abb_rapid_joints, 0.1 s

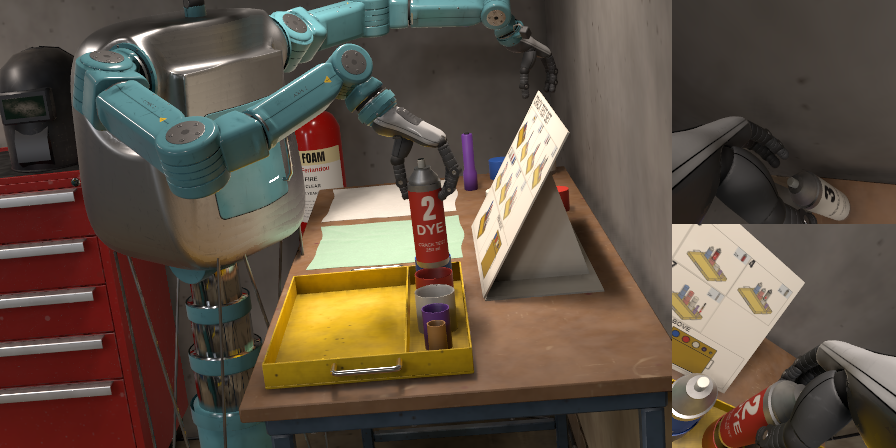R joints 75 25 -67 104 45 -86 53, 527 -53 201, 0 1 -100, 96 27 0, 44, tips 15 15 124, 21 74 125, 3 74 125. L joints 51 95 -53 65 68 -60 53, 338 796 205, 0 -1 -100, -30 -95 1, 67, tips 15 -5 125, 21 -88 126, 4 -88 126. Torso joints 348. Base. Camera 1338 -1397 595, -57 78 -27, 82 56 -12
T_ROB_R: MoveAbsJ [75.0,25.0,-66.7,103.7,44.6,-85.8,53.4], vmax, fine, tool0;
T_ROB_R: g_MoveTo 44.1;
T_ROB_R: Set_thumb [15.0,15.0,124.4];
T_ROB_R: Set_index [21.0,73.8,125.2];
T_ROB_R: Set_middle [3.5,74.3,124.6];
T_ROB_L: MoveAbsJ [50.6,95.2,-52.7,65.2,68.3,-59.7,52.6], vmax, fine, tool0;
T_ROB_L: g_MoveTo 67.3;
T_ROB_L: Set_thumb [14.8,-5.2,124.7];
T_ROB_L: Set_index [21.5,-87.6,125.6];
T_ROB_L: Set_middle [3.7,-87.5,125.5];
Set_torso [348.4];
Set_base [0.0,0.0,0.0];

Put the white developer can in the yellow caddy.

T_ROB_R: MoveAbsJ [75.1,25.0,-66.7,103.7,44.7,-85.9,53.4], vmax, fine, tool0;
T_ROB_R: g_MoveTo 29.6;
T_ROB_R: Set_thumb [18.0,47.8,116.0];
T_ROB_R: Set_index [20.2,52.4,119.3];
T_ROB_R: Set_middle [4.1,64.4,121.7];
T_ROB_L: MoveAbsJ [51.1,91.7,-51.2,57.9,66.3,-59.5,50.2], vmax, fine, tool0;
T_ROB_L: Set_thumb [14.8,-4.8,124.7];
T_ROB_L: Set_index [21.5,-87.5,125.7];
T_ROB_L: Set_middle [3.7,-87.7,125.5];
Set_base [-0.1,0.1,0.0];
